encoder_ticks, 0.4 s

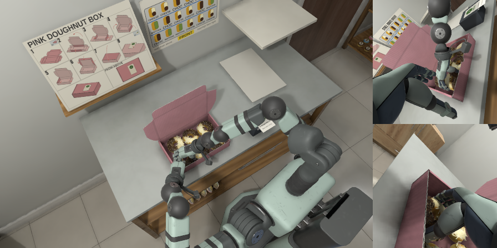R joints 133 -12 50 91 14 -4 -27, 474 183 823, 6 8 -100, 59 80 10, 72, tips 11 -3 104, 17 81 106, 4 82 106, -11 80 102. L joints 154 81 70 125 69 -28 -73, 391 257 963, 13 -13 -98, -70 69 -18, 79, tips 13 7 104, 18 -84 106, 3 -85 106, -11 -86 102. Torso joints 540. Base. Camera 57 428 1987, 42 -28 -86, -65 -76 -7
3563,1910,2613,3084,2211,2004,1743,72,11,-3,104,17,81,106,4,82,106,-11,80,102,3804,2967,2843,3472,2829,1726,1215,79,13,7,104,18,-84,106,3,-85,106,-11,-86,102,540,0,0,2048

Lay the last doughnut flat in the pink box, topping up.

3565,1910,2616,3095,2210,2012,1744,70,11,-2,104,18,82,105,4,80,106,-11,80,103,3804,2967,2842,3471,2829,1726,1215,78,13,6,105,18,-86,105,3,-84,106,-11,-86,102,540,0,0,2048
